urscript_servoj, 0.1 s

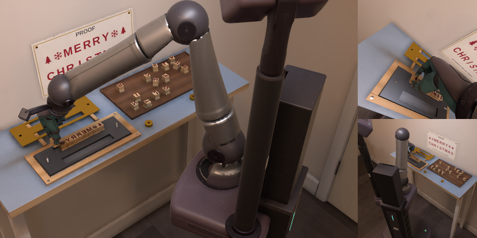R joints 1 20 26 104 -44 45 76, 526 125 60, -11 5 -99, 90 -41 -12, 5, tips 15 33 124, 16 61 125, 7 45 62, -10 42 56, -22 42 51. Torso joints 567. Base. Camera -205 874 1013, 31 -68 -66, -90 -43 2
servoj([0.0130, 0.3422, 0.4591, 1.8141, -0.7760, 0.7882, 1.3219])
rq_move(242)
set_thumb([0.015, 0.033, 0.124])
set_index([0.016, 0.061, 0.125])
set_middle([0.007, 0.045, 0.062])
set_ring([-0.010, 0.042, 0.056])
set_little([-0.022, 0.042, 0.051])
set_torso([0.567])
set_base([0.000, 0.000, 0.0000])

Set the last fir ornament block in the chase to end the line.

servoj([-0.0142, 0.3490, 0.4423, 1.8229, -0.8145, 0.7954, 1.3763])
rq_move(255)
set_thumb([0.016, 0.046, 0.120])
set_index([0.018, 0.047, 0.121])
set_ring([-0.011, 0.042, 0.057])
